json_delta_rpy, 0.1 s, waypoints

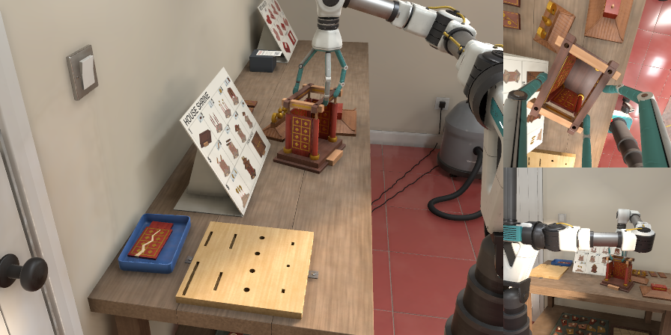R 434 -498 187, 0 0 -100, -95 31 0, 106, tips 0 -95 200, 37 20 199, -37 20 200. Base. Camera 334 907 724, 20 -85 -49, -98 -22 -2

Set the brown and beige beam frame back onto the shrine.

{"arm": {"position": {"x": 0.0, "y": 0.0, "z": -6.0}, "rotation": {"roll": -0.1, "pitch": 0.0, "yaw": -0.5}, "grip": 0.52, "thumb": {"thumb_x": 0.0, "thumb_y": 11.1, "thumb_z": 3.4}, "index": {"index_x": -3.5, "index_y": -7.3, "index_z": -1.0}, "middle": {"middle_x": 3.5, "middle_y": -7.8, "middle_z": -0.8}}, "base": {"forward": 0.2, "left": -0.5, "turn_left": 0.0}}
